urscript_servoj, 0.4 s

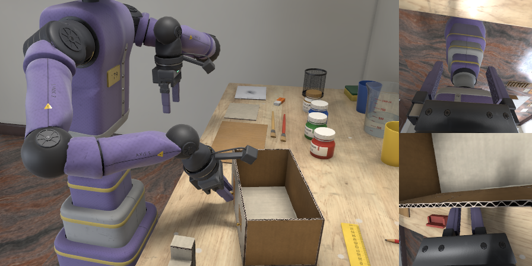R joints 39 57 -49 107 62 -53 31, 402 -163 803, 42 38 -82, 22 -92 -31, 14. L joints 76 20 -69 135 85 -113 110, 226 21 922, 0 0 -100, 0 -100 0, 68. Torso joints 310. Camera 493 -774 1246, -21 87 -44, 97 23 -2
servoj([0.6731, 1.0019, -0.8620, 1.8726, 1.0750, -0.9173, 0.5396]) # right
rq_move(202) # right
servoj([1.3217, 0.3547, -1.2021, 2.3639, 1.4887, -1.9753, 1.9281]) # left
rq_move(0) # left
set_torso([0.310])

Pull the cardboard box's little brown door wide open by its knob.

servoj([0.6674, 1.0036, -0.8610, 1.8747, 1.0711, -0.9072, 0.5401]) # right
rq_move(219) # right
